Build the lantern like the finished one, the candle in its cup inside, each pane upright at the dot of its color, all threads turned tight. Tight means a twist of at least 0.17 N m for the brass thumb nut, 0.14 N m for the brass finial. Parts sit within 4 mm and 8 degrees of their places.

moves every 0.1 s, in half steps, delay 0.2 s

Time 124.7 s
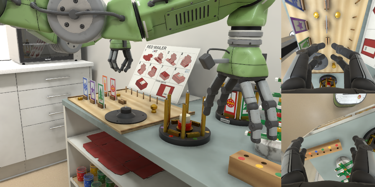C515 R549543366500600500467500594126t518426647i518574647m482574647r482426647e473493365 L477543536500600500584500554015t518515646i518485646m482484647r482515647e430508483

L480550523
L492558507
L497552499
L499532496
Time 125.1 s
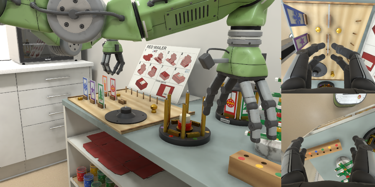C515 R549543366500600500467500594126t518426647i518574647m482574647r482426647e473493365 L467549550501600499581500558015t518515646i518485646m482484647r482515647e428512488

L499512496
L497502499502500499500
hold
hold
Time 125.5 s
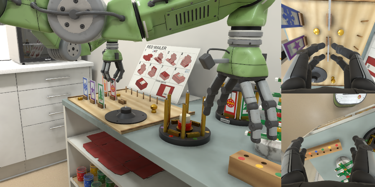C515 R549543366500600500467500594126t518426647i518574647m482574647r482426647e472493365 L467559550500600500581500558015t518515646i518485646m482484647r482515647e427516487

L499498498t500496500i500504500m500506500r500495500
hold
Lt500496500i500504500r500495500
Lt500496500i500504500m500506499r500494499
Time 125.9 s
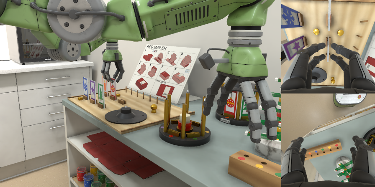C515 R549543366500600500467500594126t518426647i518574647m482574647r482426647e473493365 L467559550500600500581500558012t518514646i518486646m482487647r482514647e427516486

Lt500496500i500504500m500506500r500494500
Lt500496500i500504500r500495500
Lt500495500i500505500m500500499r500500499
Lt500498499i500504498m500506497r500494497
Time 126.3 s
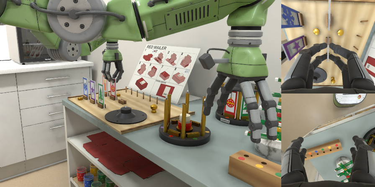C515 R549543366500600500467500594126t518426647i518574647m482574647r482426647e473493365 L467559550500600500581500558003t518509646i518490646m482491647r482509647e427516486

Lt500493496i500511494m500514493r500487493
Lt500489493i500518490m500521489r500480490
L499486498t500487493i500518490m500521489r500479489
L497464499i500517491r500479490
L499442498m500520490
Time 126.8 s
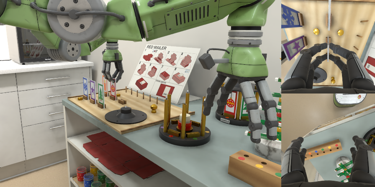C515 R549543366500600500467500594126t518426647i518574647m482574647r482426647e473493365 L467559550500600500581500558000t518507646i518492646m482493646r482508646e427516486

L503428495r500480490
L515430481
L534444462
L551460442
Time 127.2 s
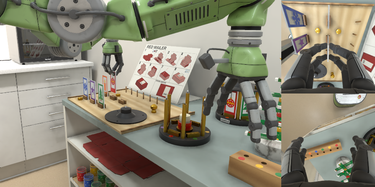C515 R549543366500600500467500594126t518426647i518574647m482574647r482426647e472493365 L467548550500600500581499558000t518507646i518492645m482493646r482507646e428511488

L562470429500498500500
L566474421500496500500
L565476419498496501500
L562476416498494501500
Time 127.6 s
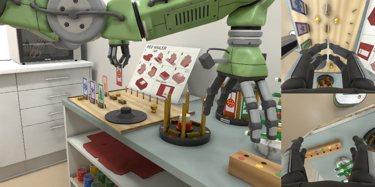C515 R549543366500600500467500594126t518426647i518574647m482574647r482426647e473493365 L476539541500600501581499558000t518507646i518492645m482493646r482507646e431504483

L559476415
L557476413499496498500
L555476414497494499500
L554478412497494499500
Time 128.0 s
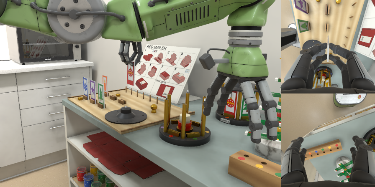C515 R549543366500600500467500594126t518426647i518574647m482574647r482426647e472493365 L492533520499600501579500561000t518507646i518492645m482493646r482507646e434498476

L552476411499496498500
L549476409499496498500
L545476409498494501500
L542476405498494501500
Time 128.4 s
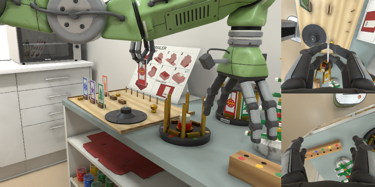C515 R549543366500600500467500594126t518426647i518574647m482574647r482426647e472493365 L504528501500600501576499564000t518507646i518492645m482493646r482507646e438493471

L541476404499496498500
L538476405499496498500
L536476405497494499500
L533474404497494499500
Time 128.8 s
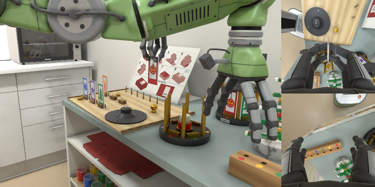C515 R549543366500600500467500594126t518426647i518574647m482574647r482426647e472493365 L514524480500600501574499567000t518507646i518492645m482493646r482507646e443487465

L530474401
L528476401500496500500
L524476402
L520478408497498499500
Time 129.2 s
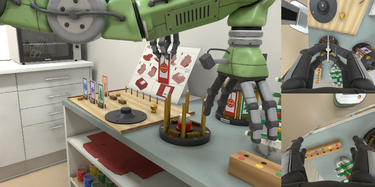C515 R549543366500600500467500594126t518426647i518574647m482574647r482426647e472493365 L522518459500600501571500570000t518507646i518492645m482493646r482507646e449480458

L515484420497498499500
L510500445
L504522472e507508489
L499532490e497514497
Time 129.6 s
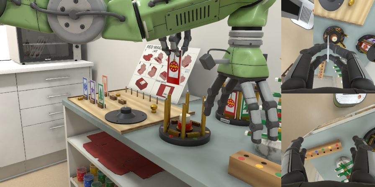C515 R549543366500600500467500594126t518426647i518574647m482574647r482426647e472493365 L527514439500600501570500572000t518507646i518492645m482493646r482507646e455475450

L497532499e498520501
L496522501
L496510501
hold
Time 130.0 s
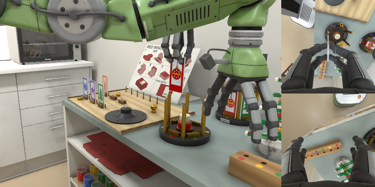C515 R549543366500600500467500594126t518426647i518574647m482574647r482426647e472493365 L528519434500600501570500572000t518507646i518492645m482493646r482507646e455477449

hold
hold
L495512506499502496500
L494532506496502495500
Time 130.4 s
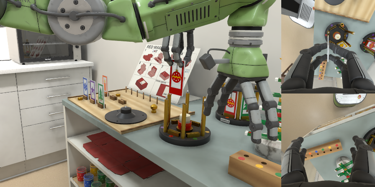C515 R549543366500600500467500594126t518426647i518574647m482574647r482426647e473493365 L528522434500600500570500572000t518507646i518492645m482493646r482507646e455478449

L495554506
L497570503
L496582501
L498582501
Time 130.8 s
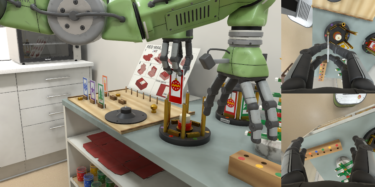C515 R549543366500600500467500594126t518426647i518574647m482574647r482426647e473493365 L528531435502600499570500571000t518507646i518492645m482493646r482507646e453484450

L498572501
L496556501
L496536501
L496520501
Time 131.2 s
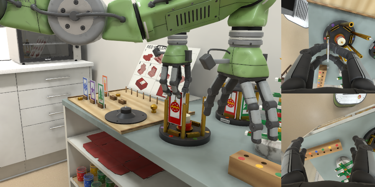C515 R549543366500600500467500594126t518426647i518574647m482574647r482426647e473493365 L528548435501600499570500571000t518507646i518492645m482493646r482507646e452493450

L496514501
L496514501
L498514501
L498512501
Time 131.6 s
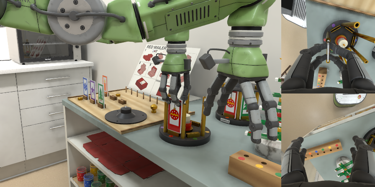C515 R549543366500600500467500594126t518426647i518574647m482574647r482426647e472493365 L528553435502600499570500571000t518507646i518492645m482493646r482507646e451496450

L498506501
L496502501
hold
hold
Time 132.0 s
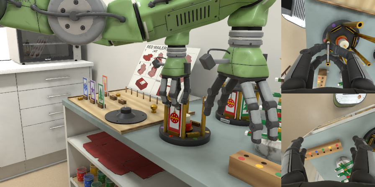C515 R549543366500600500467500594126t518426647i518574647m482574647r482426647e473493365 L528555435502600499570500571000t518507646i518492645m482493646r482507646e451497450

hold
hold
Lt500492497i500511496m500514494r500486494
Lt500498499i500503499m500503499r500497499
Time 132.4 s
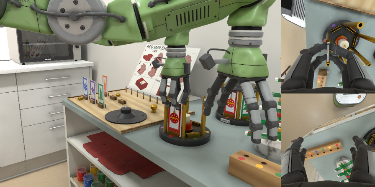C515 R549543366500600500467500594126t518426647i518574647m482574647r482426647e473493365 L528555435502600499570499571000t518507646i518492645m482493646r482507646e451497450

Lt500501500i500499500m500499500r500501500
Lt500501500i500499500m500499500r500501500
Lt500502499i500498499m500498499r500502499
Lt500502499i500498499m500498499r500502499
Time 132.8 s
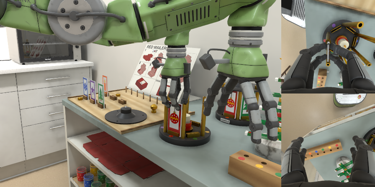C515 R549543366500600500467500594126t518426647i518574647m482574647r482426647e473493365 L528555435502600499570499571002t518509646i518491646m482491647r482509647e451497450

Lt500505500i500495500m500494500r500506500
hold
Lt500504501
Li500498501m500498500
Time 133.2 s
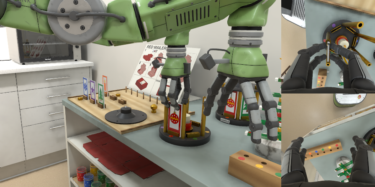C515 R549543366500600500467500594126t518426647i518574647m482574647r482426647e473493365 L528555435502600499570499571009t518512646i518488646m482488647r482513646e451497450

L498492501
L498472501
L495450504
L491434511
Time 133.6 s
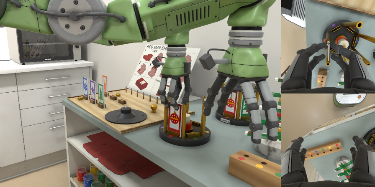C515 R549543366500600500467500594126t518426647i518574647m482574647r482426647e473493365 L528554435502600499570499571014t518515646i518485647m482485647r482515647e451497450

L485436526500498500500
L472460551501492502500
L459484571501484502500
L449498587500470500500
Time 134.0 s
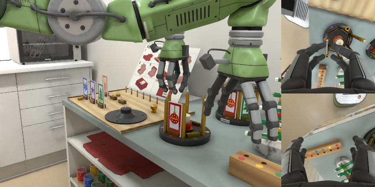C515 R549543366500600500467500594126t518426647i518574647m482574647r482426647e473493365 L526542439502600499569499572014t518515646i518485647m482485647r482515647e450492451

L445500594500456500500
L444502597499442503500
L445502594499432503500
L447502594501426502500
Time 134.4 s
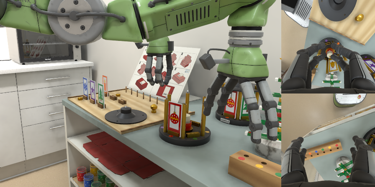C515 R549543366500600500467500594126t518426647i518574647m482574647r482426647e473493365 L515541458502600499548500588014t518515646i518485647m482485647r482515647e439493457

L447502594501422502500
L445502594501422502500
L445502594501424502500
L445502594501424502500
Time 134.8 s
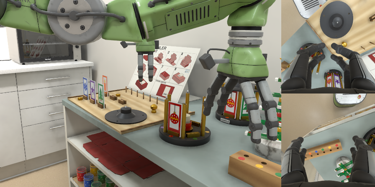C515 R549543366500600500467500594126t518426647i518574647m482574647r482426647e473493365 L504541478502600499494501600014t518515646i518485647m482485647r482515647e429492462

L445504594501424502500
L445504594501424502500
L447500594501424502500
L447500592501424502500
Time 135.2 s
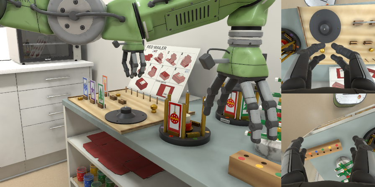C515 R549543366500600500467500594126t518426647i518574647m482574647r482426647e473493365 L492542499502600499440502580014t518515646i518485647m482485647r482515647e424492464

L447502592501424502500
L445502594501424502500
L445502594503424501500
L447502594503426501500
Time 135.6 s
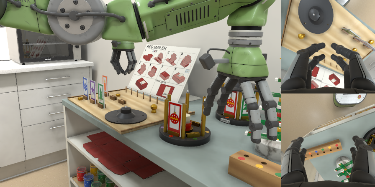C515 R549543366500600500467500594126t518426647i518574647m482574647r482426647e473493365 L481543519501600499406501534014t518515646i518485647m482485647r482515647e423492469

L447500592501426502500
L447500592501428502500
L447502594503436501500
L447500594503448501500
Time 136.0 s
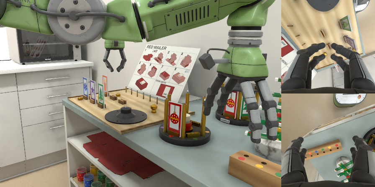C515 R549543366500600500467500594126t518426647i518574647m482574647r482426647e473493365 L469543540500600499403500477014t518515646i518485647m482485647r482515647e424489477

L450502589503462501500
L455510579503476501500
L465524563503488501500
L480546538
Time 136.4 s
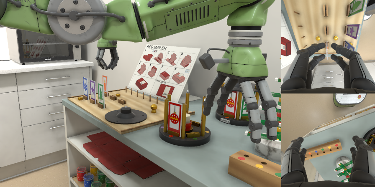C515 R549543366500600500467500594126t518426647i518574647m482574647r482426647e473493365 L458544560500600499417499444014t518515646i518485647m482485647r482515647e425487489

L491558513
L498554501504502499500
L501540497
L501522496
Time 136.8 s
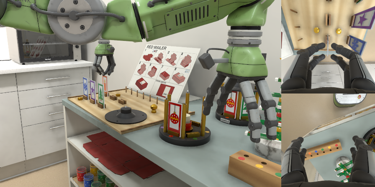C515 R549543367500600500467500594126t518426647i518574647m482574647r482426647e473493365 L454554567499600499419499442014t518515646i518485647m482485647r482515647e425490496

hold
hold
hold
hold
hold
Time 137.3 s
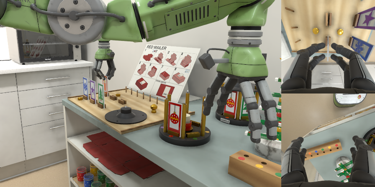C515 R549543366500600500467500594126t518426647i518574647m482574647r482426647e473493365 L454559567500600500419500442014t518515646i518485647m482485647r482515647e425493496

L501498496
hold
hold
Lt500499500i500501500m500501500r500498500
L499498498t500496500i500505500m500505500r500494500
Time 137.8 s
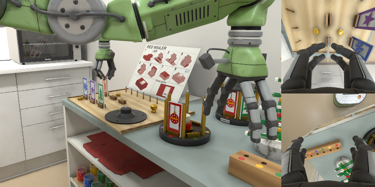C515 R549543366500600500467500594126t518426647i518574647m482574647r482426647e473493365 L455559567500600500419500442014t518515646i518485647m482485647r482515647e425493495

hold
Lt500496500i500505500m500505500r500494500
Lt500496501i500505500m500506500r500494500
Lt500496500i500505500m500505500r500494500
Lt500495500i500506500m500506500r500498500
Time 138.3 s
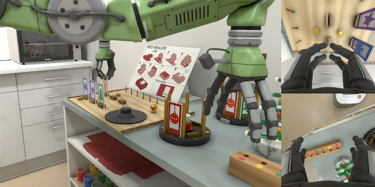C515 R549543366500600500467500594126t518426647i518574647m482574647r482426647e473493365 L455559567500600500419500442006t518511646i518489647m482489647r482510647e425493495

L497482499t500498499i500504498m500504498r500495498
L497460499t500493496i500511494m500512494r500488494
L501438496t500488493i500518490m500518490r500480489
L506424492t500486493i500520490m500520489r500478488
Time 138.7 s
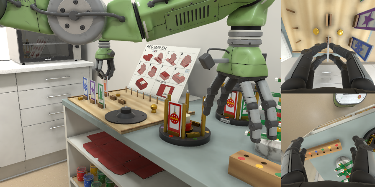C515 R549543366500600500467500594126t518426647i518574647m482574647r482426647e473493365 L455558567500600500419500442001t518509647i518492648m482491648r482508648e425492495

L523430478498502501500
L545448461498506501500i500519490
L565462445500516500500
L576470435500526500500
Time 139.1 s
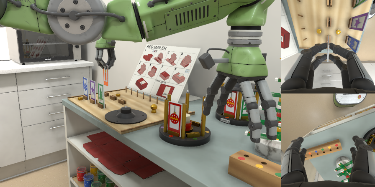C515 R549543366500600500467500594126t518426647i518574647m482574647r482426647e473493365 L457543565500600500418500442000t518508646i518493646m482493646r482507647e426486494

L579474430500536500500
L576476426498544501500
L575474425498550501500
L575474425497554499500
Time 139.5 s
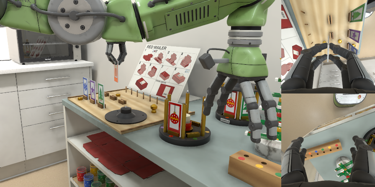C515 R549543366500600500467500594126t518426647i518574647m482574647r482426647e473493365 L473536552500600501409500459000t518507646i518493646m482493646r482507647e430483488

L570474422497554499500
L568474421499554498500
L567474419500554500500
L564474417498554501500
